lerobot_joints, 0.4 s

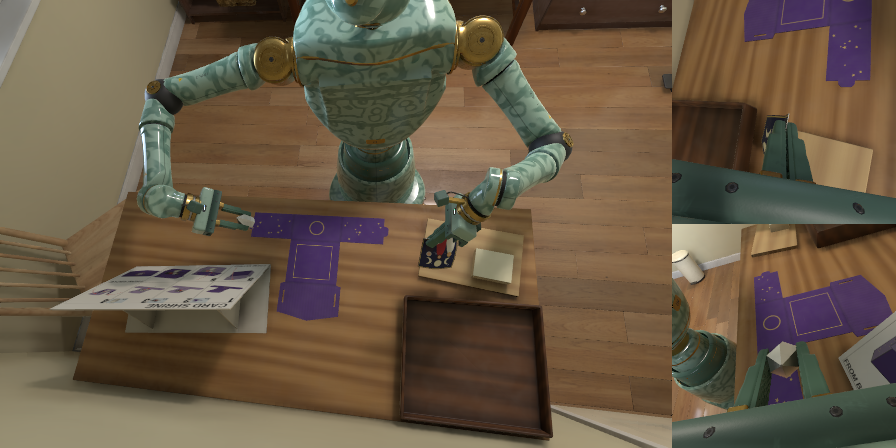R joints 65 83 -57 95 -67 90 -107, 450 -354 145, 8 81 -58, 99 -11 -1, 27. L joints 64 39 -39 113 -136 103 -83, 525 123 151, 28 -55 -79, -89 17 -43, 0. Torso joints 270. Base. Camera 758 -12 996, -32 -11 -94, 0 99 -12
{"right_j1.pos": 65.1, "right_j2.pos": 83.1, "right_j3.pos": -56.8, "right_j4.pos": 95.1, "right_j5.pos": -67.0, "right_j6.pos": 90.0, "right_j7.pos": -107.5, "right_grip.pos": 25, "left_j1.pos": 64.4, "left_j2.pos": 39.2, "left_j3.pos": -39.0, "left_j4.pos": 112.6, "left_j5.pos": -135.8, "left_j6.pos": 102.5, "left_j7.pos": -82.9, "left_grip.pos": 0, "t1.pos": 270.3, "forward.pos": 0.0, "left.pos": 0.0, "turn_left.pos": 0.0}

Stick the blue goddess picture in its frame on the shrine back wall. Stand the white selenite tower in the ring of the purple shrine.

{"right_j1.pos": 65.2, "right_j2.pos": 83.1, "right_j3.pos": -56.8, "right_j4.pos": 95.2, "right_j5.pos": -66.9, "right_j6.pos": 90.0, "right_j7.pos": -107.4, "right_grip.pos": 22, "left_j1.pos": 71.2, "left_j2.pos": 23.0, "left_j3.pos": -52.3, "left_j4.pos": 109.3, "left_j5.pos": -148.3, "left_j6.pos": 99.5, "left_j7.pos": -66.1, "left_grip.pos": 0, "t1.pos": 269.6, "forward.pos": 0.0, "left.pos": 0.0, "turn_left.pos": 0.0}
